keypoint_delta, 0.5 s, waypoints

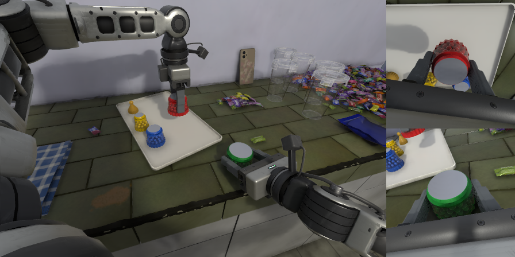R 116 330 310, -41 33 85, 90 0 43, 69. L -46 260 462, 0 100 0, 32 1 -95, 59. Base. Head 34 38. Camera 355, 0 61 79, 100 0 0

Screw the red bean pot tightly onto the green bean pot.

R500500500506500502495500497 L589490417481499500521500498 E499500
